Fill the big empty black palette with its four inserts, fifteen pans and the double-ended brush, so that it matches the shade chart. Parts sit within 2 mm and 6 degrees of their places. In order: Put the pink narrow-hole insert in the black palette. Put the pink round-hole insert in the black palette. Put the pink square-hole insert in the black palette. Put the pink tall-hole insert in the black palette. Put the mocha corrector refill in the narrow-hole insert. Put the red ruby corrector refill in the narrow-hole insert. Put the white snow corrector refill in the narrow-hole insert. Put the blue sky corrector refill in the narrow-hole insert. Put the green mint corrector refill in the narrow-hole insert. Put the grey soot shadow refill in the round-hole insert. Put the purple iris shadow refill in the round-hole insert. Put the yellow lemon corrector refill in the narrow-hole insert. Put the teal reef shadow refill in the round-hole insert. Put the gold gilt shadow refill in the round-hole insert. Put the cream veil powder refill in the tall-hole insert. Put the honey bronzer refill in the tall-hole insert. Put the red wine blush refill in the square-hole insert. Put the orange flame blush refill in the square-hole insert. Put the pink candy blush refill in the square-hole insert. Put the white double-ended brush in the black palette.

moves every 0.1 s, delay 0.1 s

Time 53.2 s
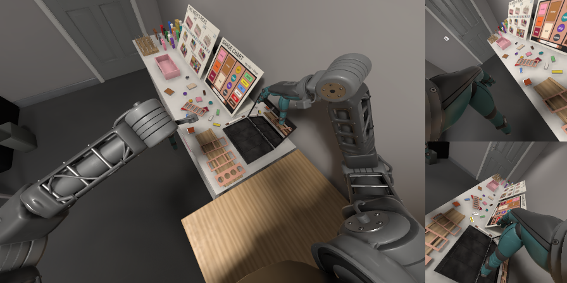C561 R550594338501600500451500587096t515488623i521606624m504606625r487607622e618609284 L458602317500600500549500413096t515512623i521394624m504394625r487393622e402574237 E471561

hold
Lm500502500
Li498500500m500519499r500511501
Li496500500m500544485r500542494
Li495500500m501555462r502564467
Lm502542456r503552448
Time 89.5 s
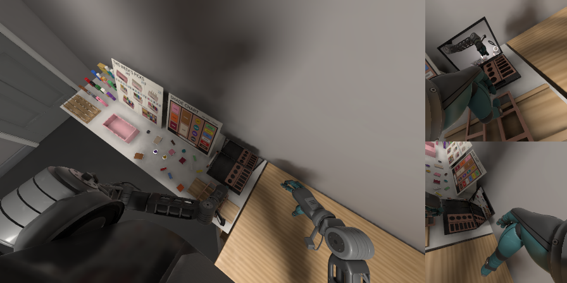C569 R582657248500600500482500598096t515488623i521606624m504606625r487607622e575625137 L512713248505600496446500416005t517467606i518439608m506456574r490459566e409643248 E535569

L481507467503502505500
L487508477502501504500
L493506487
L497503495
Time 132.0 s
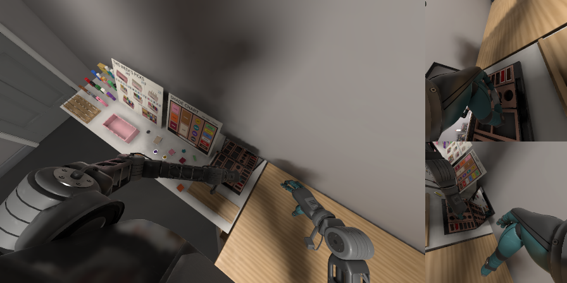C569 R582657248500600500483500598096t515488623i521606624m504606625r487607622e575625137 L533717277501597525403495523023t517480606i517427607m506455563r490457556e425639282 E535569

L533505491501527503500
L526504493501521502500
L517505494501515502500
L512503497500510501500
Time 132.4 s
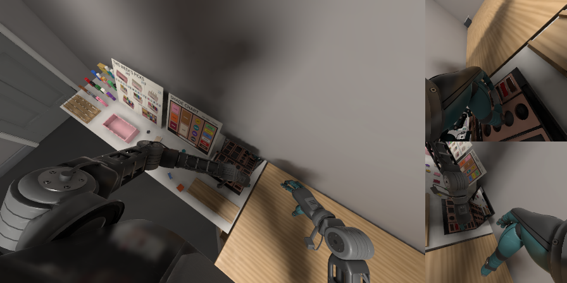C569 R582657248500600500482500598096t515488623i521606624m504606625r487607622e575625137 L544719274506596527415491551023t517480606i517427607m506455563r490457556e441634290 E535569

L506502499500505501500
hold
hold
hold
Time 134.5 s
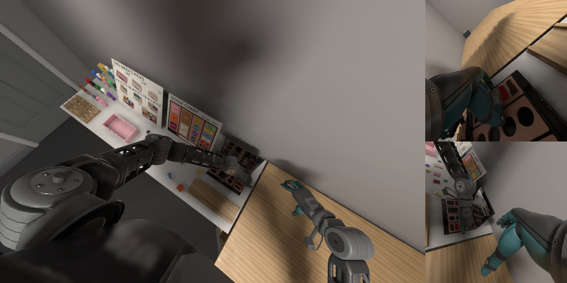C569 R582657248500600500482500598096t515488623i521606624m504606625r487607622e575625137 L545722273505600508418500557024t516480607i517427607m506455563r490457556e447631294 E535569

Lt499503500
L500501500t500502500
L499496500i500497501
L499492500t501501500
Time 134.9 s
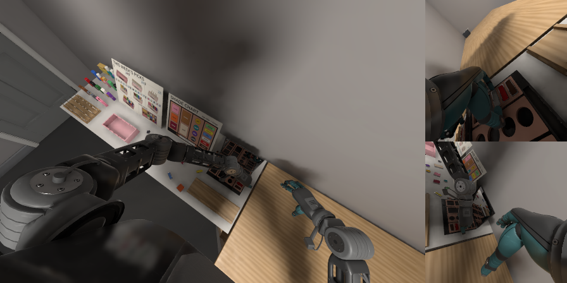C569 R582657248500600500483500598096t515488623i521606624m504606625r487607622e575625137 L545722273505600508418499557028t515483607i516425607m506455563r490457556e447631294 E535569

L500492501t501500500i500498500m500500502r500501501
Lm500501506r500501505
Lr500502506
Lm500500506r500502506
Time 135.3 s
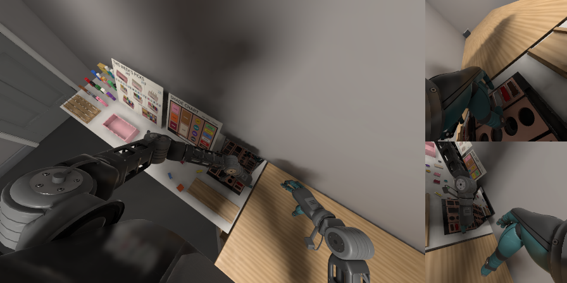C569 R582657248500600500482500598096t515488623i521606624m504606625r487607622e575625137 L545720273505600508418499557029t517484607i516423607m506456568r490459560e446630295 E535569

Li500501500m500500506r500501505
L493498500500501500500t499501500i499499500e495497506
L480495501500503500500r500500502
L463494503499505501500i500499500m500500501
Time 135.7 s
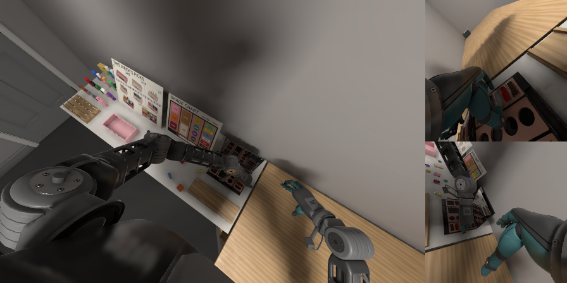C569 R582657248500600500483500598096t515488623i521606624m504606625r487607622e575625137 L542719273505600508419499558030t516484607i516422607m506456573r490460565e443629297 E535569

L448494504499506501500
L439494504499507501500
L435495505499508501500
L435497505498508502500r500500501
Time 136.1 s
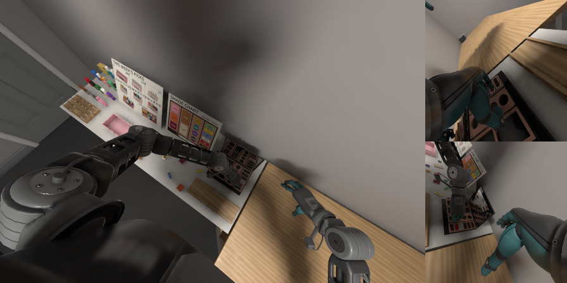C569 R582657248500600500482500598096t515488623i521606624m504606625r487607622e575625137 L523716275504600507424499565030t516484607i516422607m506456574r490460565e424624303 E535569

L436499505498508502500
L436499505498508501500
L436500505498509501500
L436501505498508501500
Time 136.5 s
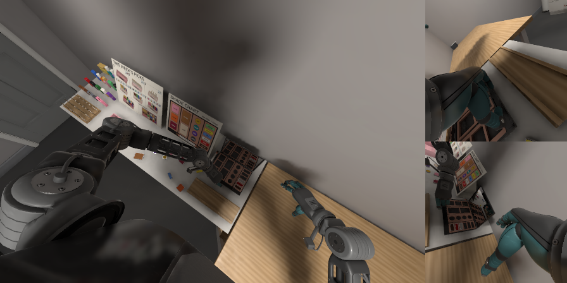C569 R582657248500600500482500598096t515488623i521606624m504606625r487607622e575625137 L497715277504600505431499573030t516484607i516422607m506456574r490460566e406615306 E535569

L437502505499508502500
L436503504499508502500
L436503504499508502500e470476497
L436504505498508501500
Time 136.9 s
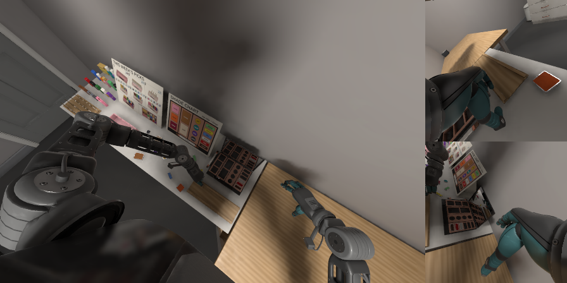C569 R582657248500600500482500598096t515488623i521606624m504606625r487607622e575625137 L471716278502600503440499580030t516484607i516422607m506456574r490460566e392606305 E535569

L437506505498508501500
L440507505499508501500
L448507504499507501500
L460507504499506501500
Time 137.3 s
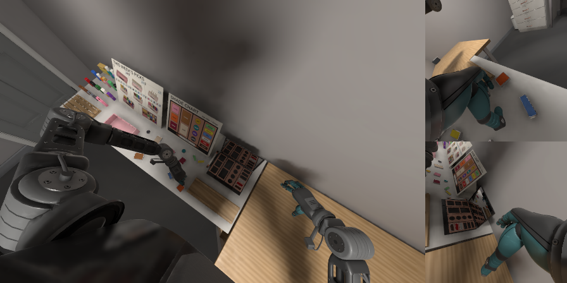C569 R582657248500600500482500598096t515488623i521606624m504606625r487607622e575625137 L444719280501600501450500587030t516484607i516422607m506456574r490460566e383599302 E535569

L472507502
L484505501500502500500
hold
L499501500
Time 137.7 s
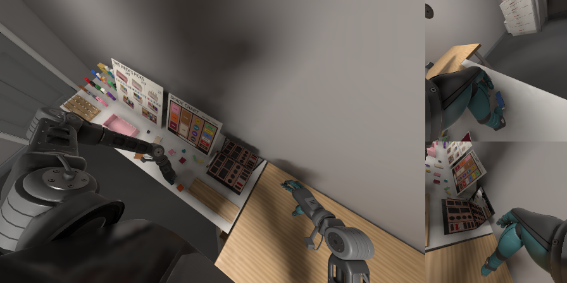C569 R582657248500600500482500598096t515488623i521606624m504606625r487607622e575625137 L436721281501600500453500588030t516484607i516422607m506456574r490460566e381597301 E535569

hold
hold
L500505501500501501500
L501510502
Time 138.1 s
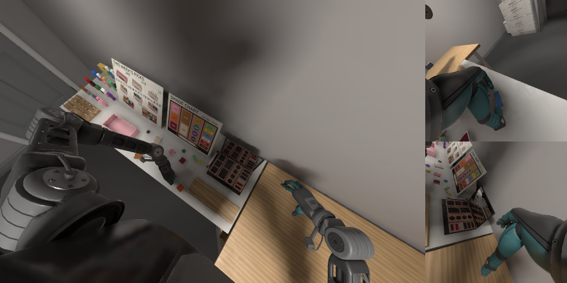C569 R582657248500600500482500598096t515488623i521606624m504606625r487607622e575625137 L436721281500600500454500589030t516484607i516422607m506456574r490460566e381598301 E535569

L501510501
L500507500t501496499i500505500
Lt501495499
Li501505500
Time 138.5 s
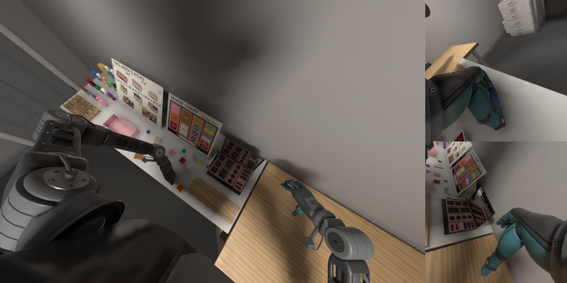C569 R582657248500600500482500598096t515488623i521606624m504606625r487607622e575625137 L436724281500600500454500589025t516481606i516426607m506456574r490460566e383600301 E535569

Lt501496500i501505500
Lt500499500i500502500r500500499
Lt500497500i500503499m500500498r500500498
Lt500495499i501505498m500500497r500500497
Lm500500497r500500497
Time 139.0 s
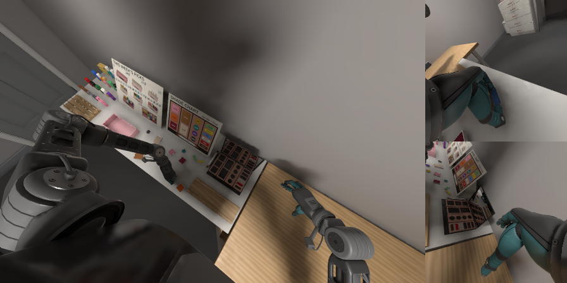C569 R582657248500600500482500598096t515488623i521606624m504606625r487607622e575625137 L436724281500600500454500589023t516480606i517427607m506456572r490460564e383600301 E535569

L500499500t500494499i501506499m500500497r500500497
L500494500t501493499i501507499m500500497r500500497
L503489500m500500497r500500497
L515488500501498499500t501493498m500500497r500499497
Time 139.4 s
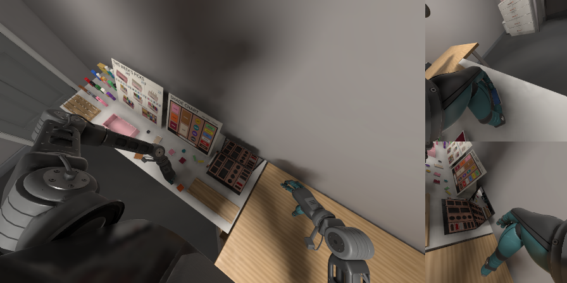C569 R582657248500600500482500598096t515488623i521606624m504606625r487607622e575625137 L437722281500600500454500589023t517480607i517428608m506456568r490460560e382599301 E535569

L530489499502496499500
L549490498503494498500m500500497r500499497e514507509
L562491498503493498500
L570492498504491498500
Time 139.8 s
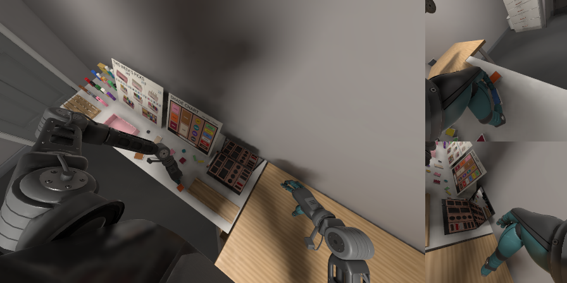C569 R582657248500600500483500598096t515488623i521606624m504606625r487607622e575625137 L454718281502600504448498585023t517480606i517427608m506456565r490459557e386601304 E535569

L570493497504491498500m500499498r500499499
L570495497505491497500
L571496498505491497500
L571497498504491498500
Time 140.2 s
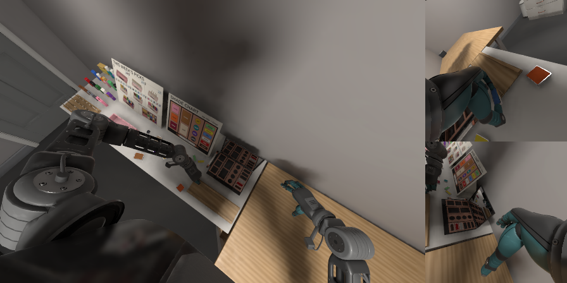C569 R582657248500600500482500598096t515488623i521606624m504606625r487607622e575625137 L482716280504599510437494578023t517480606i517427608m506455563r490458556e399610306 E535569

L571498498504491498500
L570499498504490497500
L570500497505490497500
L570501498505491497500
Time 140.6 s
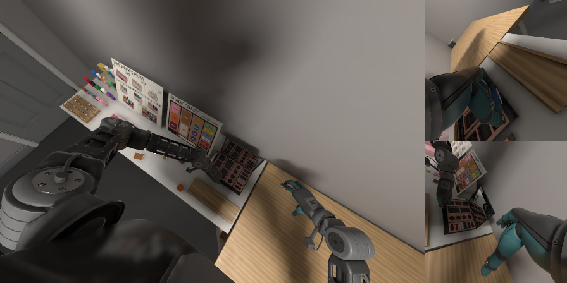C569 R582657248500600500482500598096t515488623i521606624m504606625r487607622e575625137 L514716280505598517427492567023t517480606i517427608m506455563r490458556e416622304 E535569

L570502498505491498500
L564503498504492498500
L557504498504493498500
L546505499503494498500
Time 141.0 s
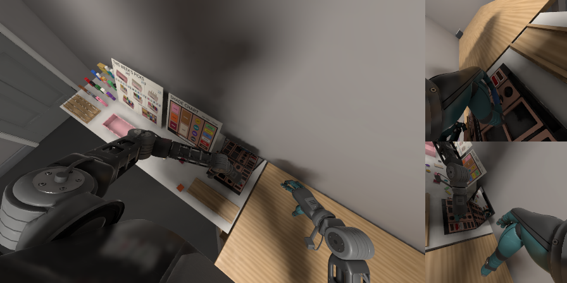C569 R582657248500600500483500598096t515488623i521606624m504606625r487607622e575625137 L539717279506597523420491559023t517480606i517427608m506455563r490458556e436630297 E535569

L537505499503495498500
L525505499502497499500
L517503499501498499500
L508502500
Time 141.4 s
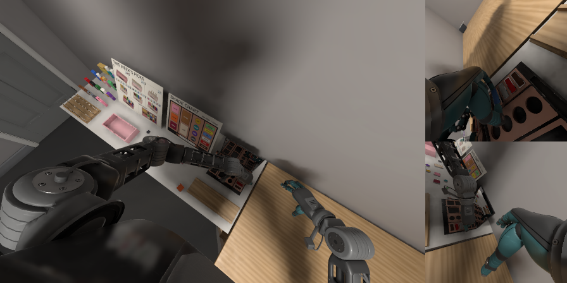C569 R582657248500600500483500598096t515488623i521606624m504606625r487607622e575625137 L548719279506597525417491555023t517480606i517427608m506455563r490458556e446632292 E535569

hold
hold
hold
L500502501
L500505501498499501500
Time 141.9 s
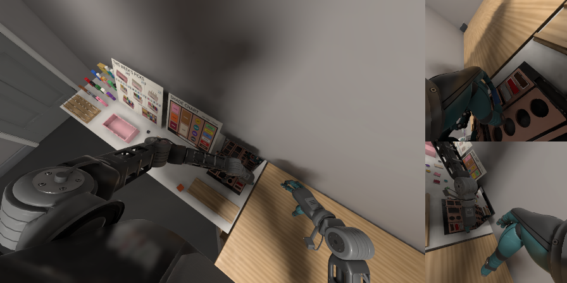C569 R582657248500600500482500598096t515488623i521606624m504606625r487607622e575625137 L549719279506597525417491555023t517480606i517427608m506455563r490458556e446633292 E535569

L500506501
L500505501
L501503500
L502501498499500499500
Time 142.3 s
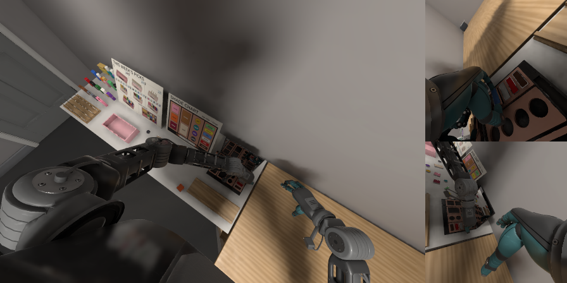C569 R582657248500600500483500598096t515488623i521606624m504606625r487607622e575625137 L549721279505597523417491554023t517480606i517428608m506455563r490458556e448633292 E535569

L501502498497501496500
L500503499496501493500
L498503500497501495500
L497503498498500498500
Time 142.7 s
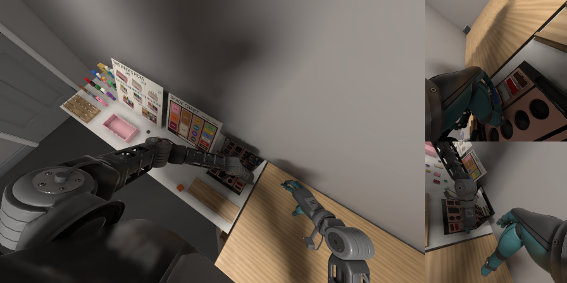C569 R582657248500600500482500598096t515488623i521606624m504606625r487607622e575625137 L549722279511597520417499555023t517480606i517428607m506455563r490458556e446633292 E535569

L498503499494500504500
L498503499490500507500t500495499i500505499r500499499e515491508
L500503501491501506500t500498500i500502500r500499500
L499502500t500501500i500499500r500501500
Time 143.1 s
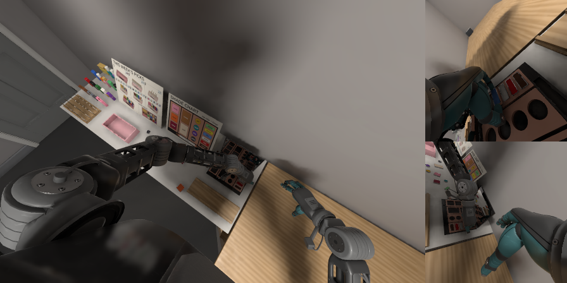C569 R582657248500600500483500598096t515488623i521606624m504606625r487607622e575624137 L549722278507599511417500555023t517480606i517427607m506455563r490457556e450630294 E535569

L499502499499500501500t499503500i500497500r500501501
Lt499504500i500497500
L499502499
L499501499i500498501
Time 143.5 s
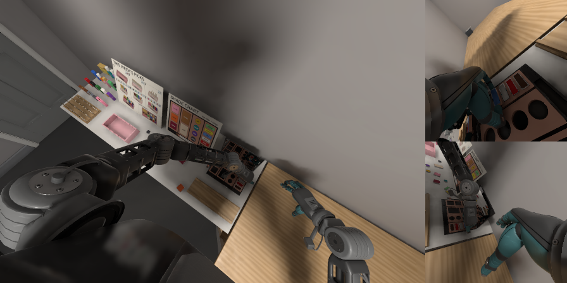C569 R582657248500600500483500598096t515488623i521606624m504606625r487607622e575625137 L549722278506599509417500555028t516483606i517425607m506455563r490458557e450630294 E535569

L499497500t501502500i500498501
L498492500i500498501
L499492500t501500500m500500502r500500501
Lm500501505r500501505
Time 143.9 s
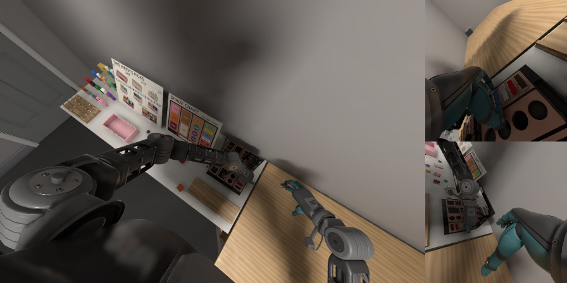C569 R582657248500600500482500598096t515488623i521606624m504606625r487607622e575625137 L549720278506599509417500555030t517484607i517423608m506455563r490458557e449630295 E535569

Lt499499500m500500506r500501505
Lm500500506r500501506
Li499500500m500500506r500501505
L494498503501502500500t500501500i499499500
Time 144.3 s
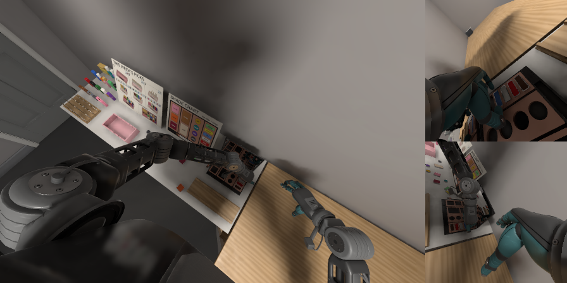C569 R582657248500600500482500598096t515488623i521606624m504606625r487607622e575625137 L549720278506599509417500556029t516483607i516423608m506456571r490459564e449630295 E535569

L482495507502504498500m500501503
L466492514503508496500
L451493519503511495500m500500501
L444494522504513494500
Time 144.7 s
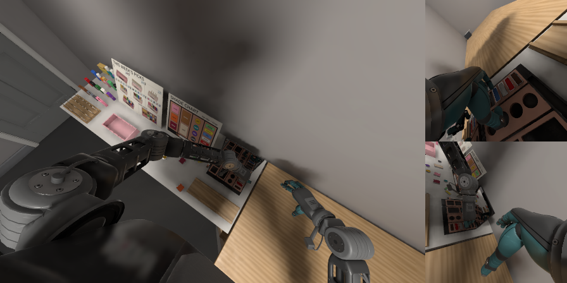C569 R582657248500600500482500598096t515488623i521606624m504606625r487607622e575625137 L540718282510599511421501562030t516484607i516422608m506457574r490460566e437627301 E535569

L441496523505514494500
L441498523505514494500
L441500524504514494500
L441501524504514494500
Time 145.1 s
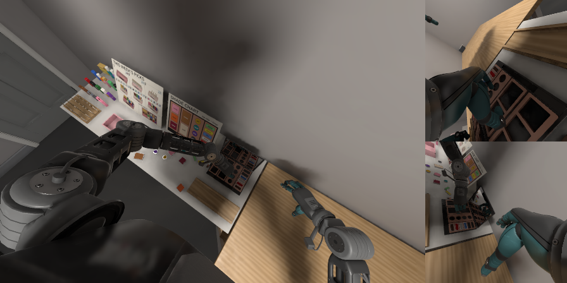C569 R582657248500600500482500598096t515488623i521606624m504606625r487607622e575625137 L514716292522596515436502577030t516484607i516422608m506456574r490460566e416620306 E535569

L442502524505515494500
L442504524505515494500
L442506524505514493500
L445508523504513493500e471489493
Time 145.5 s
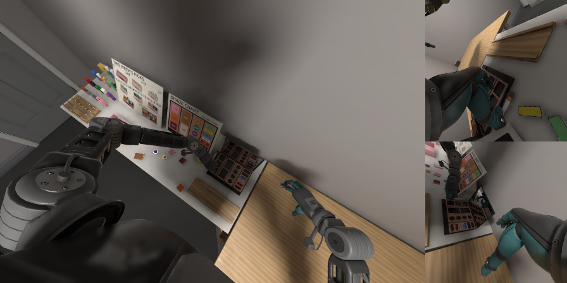C569 R582657248500600500482500598096t515488623i521606624m504606625r487607622e575625137 L494717301532594516451502587030t516484607i516422608m506456574r490460566e400615303 E535569

L452510520504512495500
L464509516504510496500
L475508511503507497500
L485506506501504498500
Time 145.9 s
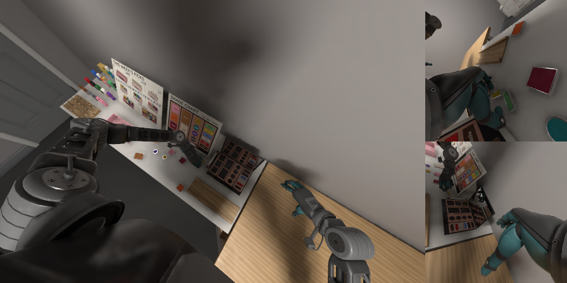C569 R582657248500600500482500598096t515488623i521606624m504606625r487607622e575625137 L475720308541590515465500594030t516484607i516422608m506456574r490460566e393612301 E535569

L494503503
hold
hold
hold
L501503501501501500500
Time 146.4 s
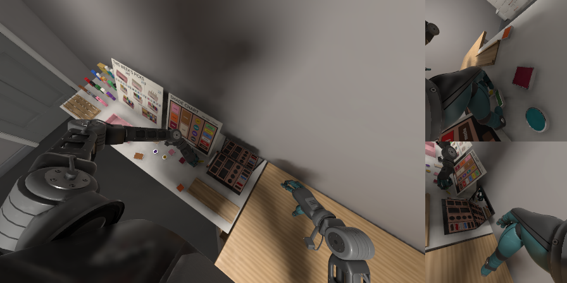C569 R582657248500600500482500598096t515488623i521606624m504606625r487607622e575625137 L474721309542590514467500594030t516484607i516422608m506456574r490460566e393612300 E535569

L501507502
L501507501500501500500
L500505501
L500503501
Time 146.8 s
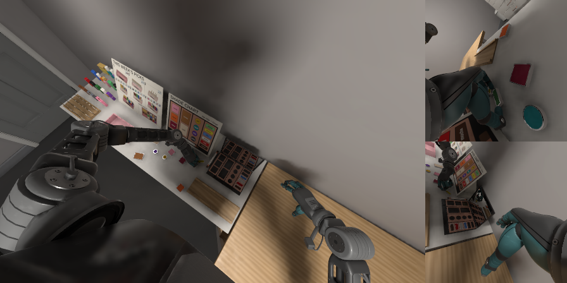C569 R582657248500600500482500598096t515488623i521606624m504606625r487607622e575625137 L474723310542590514468500595030t516484607i516422608m506456574r490460566e395614300 E535569

hold
hold
Lt501495500i501504500
hold
Li501505500
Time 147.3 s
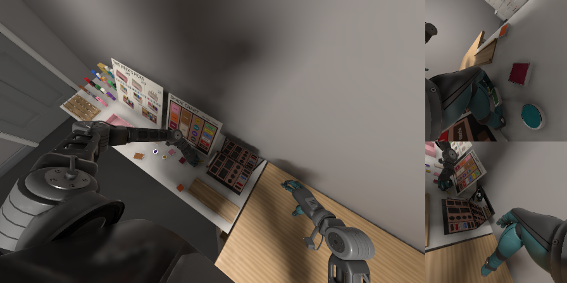C569 R582657248500600500482500598096t515488623i521606624m504606625r487607622e575625137 L474723310542590514468500595027t516482607i516424608m506456574r490460566e395614300 E535569

Lt500497500i500505500
Lt500500499i500502499
Lt499498499i500503499m500500498r500500498
Lt500495498i501505498m500500497r500500497
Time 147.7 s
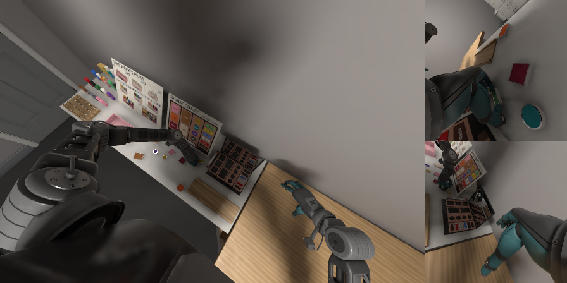C569 R582657248500600500482500598096t515488623i521606624m504606625r487607622e575625137 L474723310542590514468500595024t516480606i516427607m506456573r490460565e395614300 E535569

Lm500500497
L500499500t501494499i501506498m500500497r500500497
L500494499t501493499i501507498m500500497r500500497
L501489498m500500497
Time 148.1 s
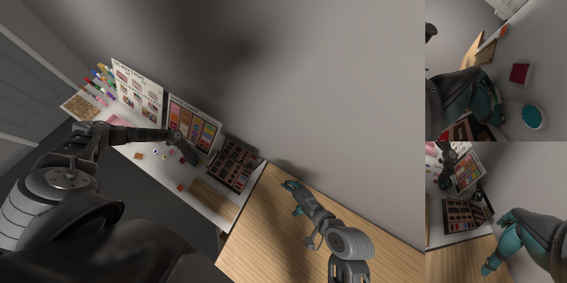C569 R582657248500600500482500598096t515488623i521606624m504606625r487607622e575625137 L474723310542590514468500595023t517480606i517427607m506456570r490460561e394614300 E535569

L509487492501497500500m500500497r500499497
L520488485502494499500
L537490478503491498500m500500497r500499497e504499503
L548491478504488497500
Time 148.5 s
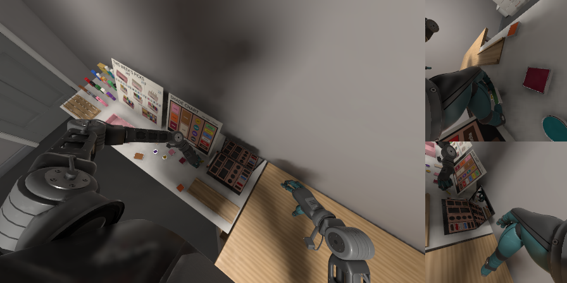C569 R582657248500600500482500598096t515488623i521606624m504606625r487607622e575625137 L481718305542589519461498592023t517480607i517427607m506456567r490459558e393612301 E535569

L557492480505487497500m500500497r500499498
L558494481505487497500
L556495485504488497500
L552496487503488497500m500499498r500499499
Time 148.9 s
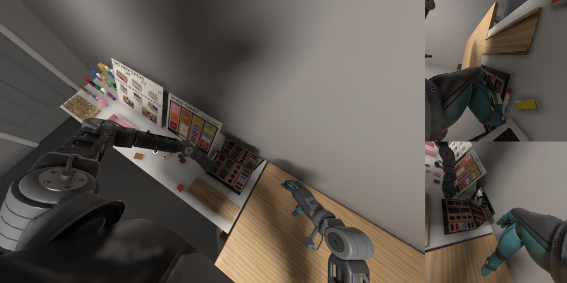C569 R582657248500600500483500598096t515488623i521606624m504606625r487607622e575625137 L507715298541585534444494583023t517479607i517427607m506456564r490458556e403617303 E535569

L551498488503488497500e523531480
L555498488504488497500e524542463
L559500489505487498500e529546452
L560501491505486498500
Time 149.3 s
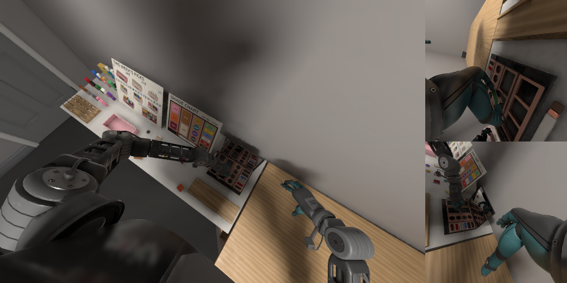C569 R582657248500600500483500598096t515488623i521606624m504606625r487607622e575625137 L529715293537581544431492572023t517479607i517427607m506455562r490457555e414631292 E535569

L557503491505486497500
L552505491505487498500
L544506493504489498500
L536506494503491499500
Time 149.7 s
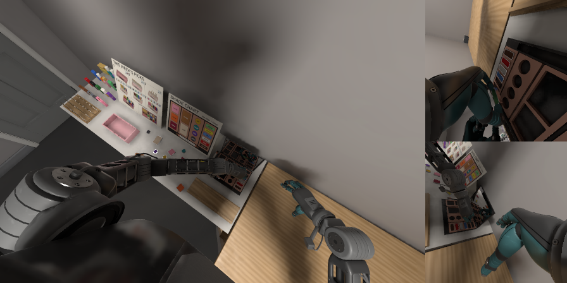C569 R582657248500600500483500598096t515488623i521606624m504606625r487607622e575625137 L547716290533578553421492561023t517479607i517427607m506455562r490457555e431643274 E535569

L525507496503494499500
L517506496502496499500
L509504498
L504502499501499500500
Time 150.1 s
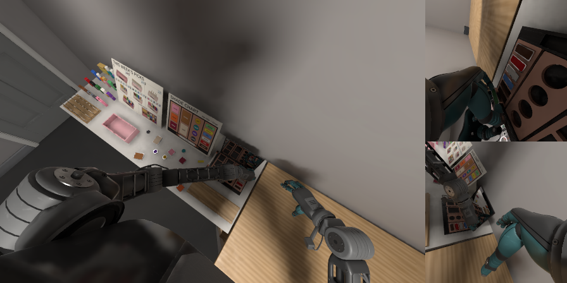C569 R582657248500600500482500598096t515488623i521606624m504606625r487607622e575625137 L555718289530576557417491555023t517479607i517427607m506455562r490457555e439644266 E535569

L501500500
hold
hold
L499503501498500501500
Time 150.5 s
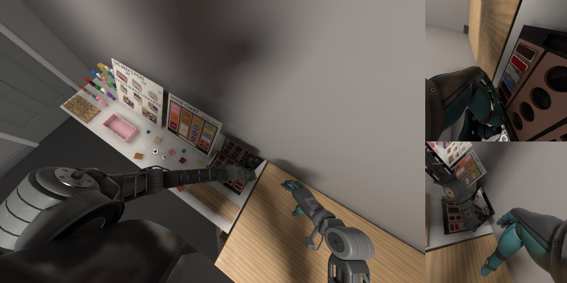C569 R582657248500600500482500598096t515488623i521606624m504606625r487607622e575625137 L555718289530576558417491555023t517479607i517427607m506455562r490457555e440645265 E535569

L499506501496500502500
L500506501497500502500
L500505500
L502503498
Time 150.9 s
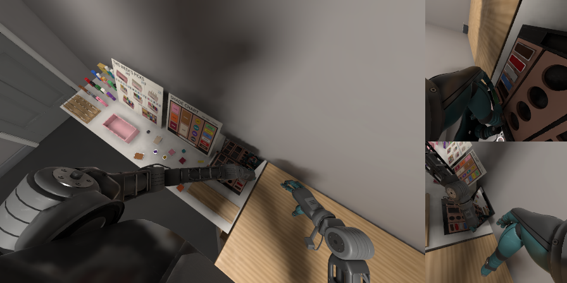C569 R582657248500600500483500598096t515488623i521606624m504606625r487607622e575625137 L555720289528578555417491555023t517479607i517427607m506455562r490457555e441644267 E535569

L502502499499500499500
L502501499497501496500
L499502500496501493500
L498501499496501495500
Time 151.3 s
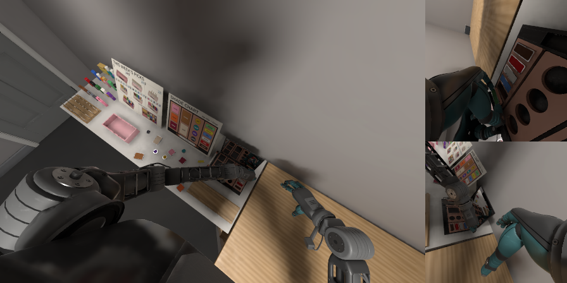C569 R582657248500600500482500598096t515488623i521606624m504606625r487607622e575625137 L556721289532579553417497556023t517480607i517428607m506455562r490457555e441644269 E535569

L498501498
L499501499494500503500
L500502500490500507500t500495499i500504499
L500502501491500506500t500498500i500502500
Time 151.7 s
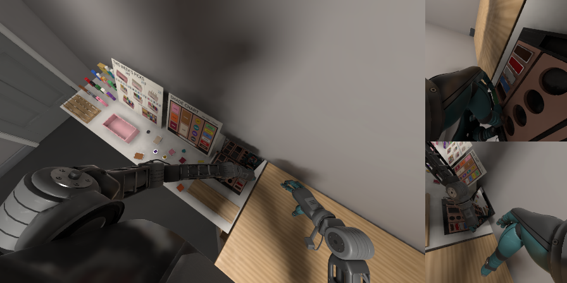C569 R582657248500600500483500598096t515488623i521606624m504606625r487607622e575625137 L556721288531583546417499556023t516480607i517427607m506455562r490457555e441642274 E535569

Lt500501500i500499500
Lt499503500i500497500
Lt499504500i500497500
hold
